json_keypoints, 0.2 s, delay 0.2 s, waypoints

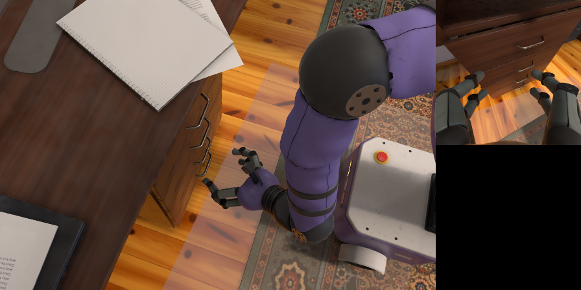R 486 210 552, 74 -33 -59, -40 -92 0, 80, tips 19 -49 146, 18 48 146, -18 48 147, -18 -48 146. Camera 417 459 1347, 13 -36 -93, -94 -33 0
{"arm": {"points": [397.0, 249.4, 622.5, 506.1, 256.2, 552.1, 465.8, 164.4, 552.0], "thumb": [18.8, -48.8, 146.2], "index": [18.4, 47.5, 146.4], "middle": [-18.4, 48.0, 146.9], "ring": [-18.4, -47.8, 146.3]}}

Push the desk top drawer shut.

{"done": true}
